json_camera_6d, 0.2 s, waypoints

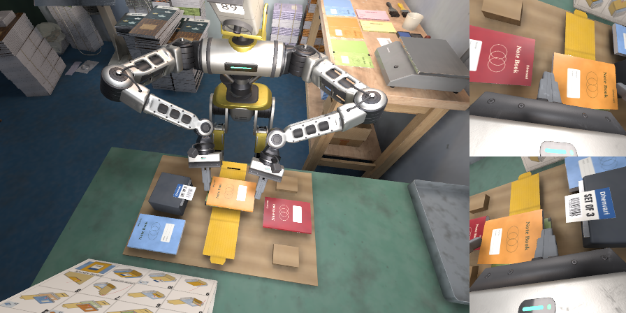R -97 107 807, 5 99 14, -99 3 11, 0. L 81 133 789, -26 93 26, -96 -28 5, 0. Base. Camera 790, 0 -58 -81
{"right": {"position": [-0.097, 0.107, 0.807], "rotation": [-0.109, 0.141, -0.984, -0.993, 0.032, 0.115], "gripper": 0.000}, "left": {"position": [0.081, 0.133, 0.789], "rotation": [-0.122, 0.240, -0.963, -0.959, -0.279, 0.051], "gripper": 0.000}, "base": [0.000, 0.000, 0.000]}

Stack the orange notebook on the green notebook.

{"right": {"position": [-0.104, 0.103, 0.821], "rotation": [-0.108, 0.145, -0.983, -0.992, 0.045, 0.116], "gripper": 0.000}, "left": {"position": [0.067, 0.128, 0.804], "rotation": [-0.123, 0.239, -0.963, -0.954, -0.295, 0.049], "gripper": 0.000}, "base": [0.000, 0.000, 0.000]}
